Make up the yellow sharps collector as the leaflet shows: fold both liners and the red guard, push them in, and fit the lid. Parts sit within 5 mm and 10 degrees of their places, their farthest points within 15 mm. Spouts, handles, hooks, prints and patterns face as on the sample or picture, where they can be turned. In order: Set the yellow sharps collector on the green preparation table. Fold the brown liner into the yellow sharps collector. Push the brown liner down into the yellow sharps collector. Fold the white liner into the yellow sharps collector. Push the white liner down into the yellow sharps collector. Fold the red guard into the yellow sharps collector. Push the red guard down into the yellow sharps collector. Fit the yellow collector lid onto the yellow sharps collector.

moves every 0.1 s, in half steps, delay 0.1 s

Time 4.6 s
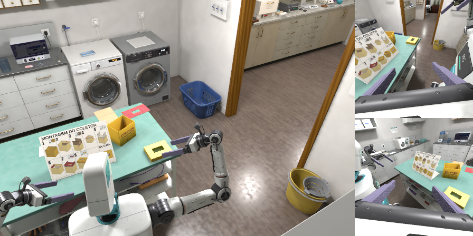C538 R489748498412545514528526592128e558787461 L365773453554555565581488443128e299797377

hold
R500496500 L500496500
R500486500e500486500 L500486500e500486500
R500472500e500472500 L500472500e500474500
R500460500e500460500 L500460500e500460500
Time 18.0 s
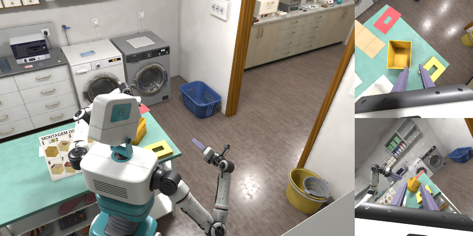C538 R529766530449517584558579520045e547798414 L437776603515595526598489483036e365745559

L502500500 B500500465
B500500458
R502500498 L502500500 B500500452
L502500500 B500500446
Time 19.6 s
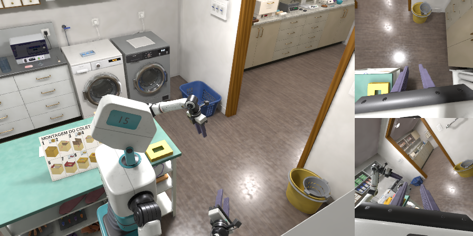C538 R556766434526516595555578471045e483799343 L547776552529595506554489417036e465745574

B500500426
R500500502 B500500429
B500500434
B500500439
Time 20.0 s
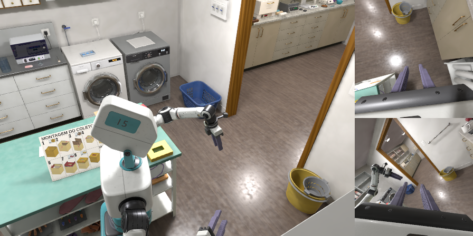C538 R549766408546516587547579460045e458799334 L566776525530595500535489407036e491745564

B500500445
L500500502 B500500451
R500500502 B500500457
B500500464
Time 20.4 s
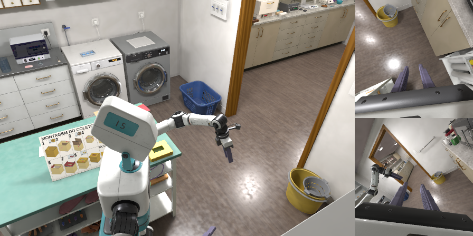C538 R541766391559516579541579453045e440799332 L576776503530595495520489403036e508745554

L498500502 B500500472
R500500502 B500500480
L500500502500498500500 B500500487
L500500502
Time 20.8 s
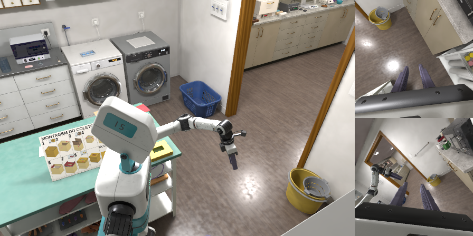C538 R537766384564516575537579451045e432798331 L579776494529595493514489402036e515745549

B503500502
R500500502 B507500507
B513500512
B518500516
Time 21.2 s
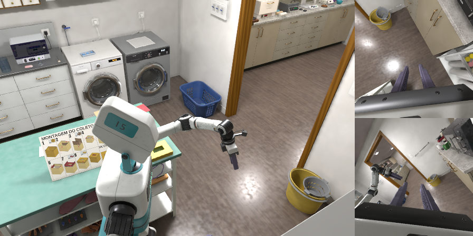C538 R539766385563516576538578451045e434798331 L581776496529595494515489402036e515745549

R502500500 B524500521
R502500502 L500500502 B528501526
B533501530
B538501534
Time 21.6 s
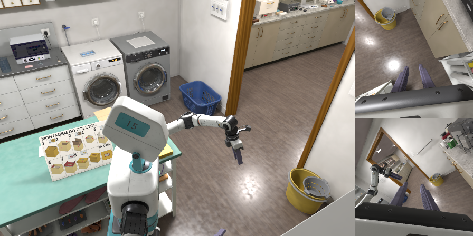C538 R558766395557516581542579454045e459798332 L589776508530595496523489403036e520745557

B543501539
B546502543
L500502502 B550502546
B554503549
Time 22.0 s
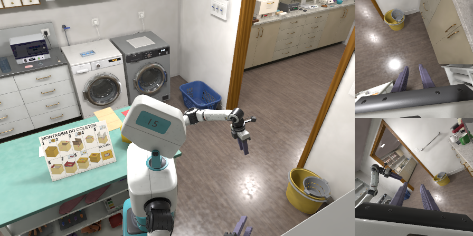C538 R584766412546516587547578460045e494798337 L601776529530595500536489407036e526745568

B558503552
R502500502 B561503555
B563503558
B566504561
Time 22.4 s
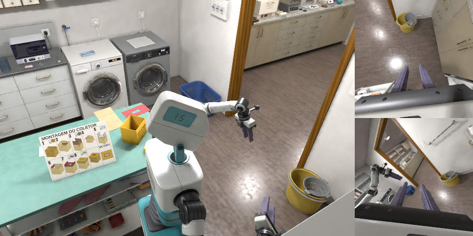C538 R612766436533516593553579467045e527798346 L611776554530595504549489413036e530745579

B568504563
B570504564
B571504565
B572504566
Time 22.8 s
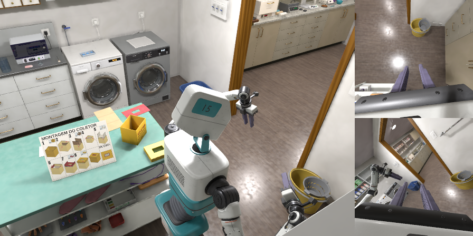C538 R645766478512516598558579480045e587798376 L619776593528595511567489426036e534745602

L498500502 B573505567
B574505567
B573505567
B573504566
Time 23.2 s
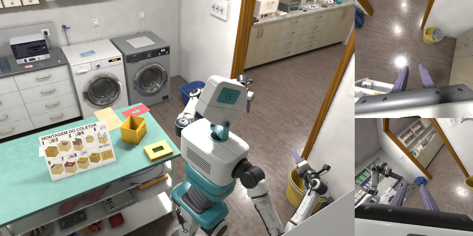C538 R667766524491517598561579492045e632798412 L618776631525595516580489441036e533745623

B572504565
B570504564
B569504563
B567504562
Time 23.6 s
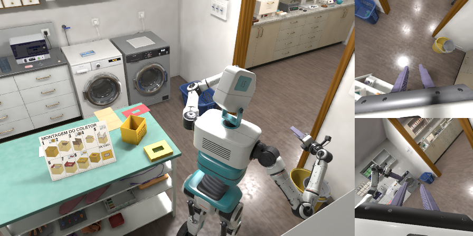C538 R679766565474517595562579503045e659798443 L611776662522595520589489456036e530745637

B565504560
B562503557
B559503553
B555503550
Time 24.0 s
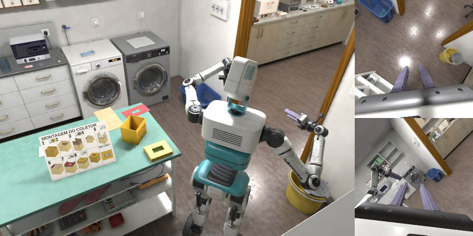C538 R682766615456517588560579515045e690798497 L597776696518595524596489475036e521745658

B552502548
L500500500 B548502545
B544502540
R500500498 B540501536
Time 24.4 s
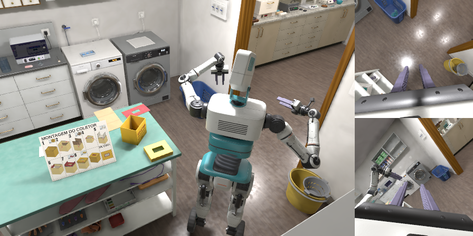C538 R679766649444517581557579523045e703798533 L583776717514595526599489488036e514745669

B535501532
B530501528
B525500523
B520500519
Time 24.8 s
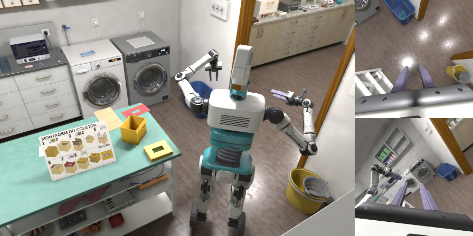C538 R675766668438517577555579528045e708798553 L574776729512595527599489496036e509745674

R504500497 L504500497 B515500514
B510500509
B505500504
hold
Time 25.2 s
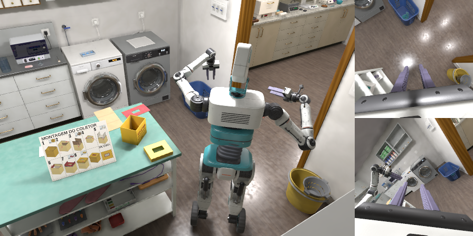C538 R673766677435517574554579530045e710798565 L569777734511595528599489500036e506745677

hold
L500498500
hold
hold
hold
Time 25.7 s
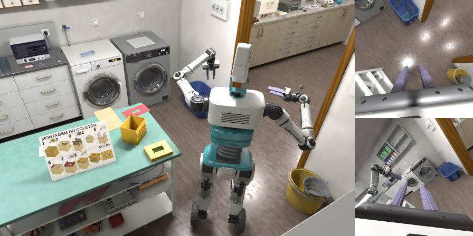C538 R673766676435516574554579530045e710798565 L569776734511595528599489500036e506745677

hold
B504500504
B511500510
B518500517
B525501523
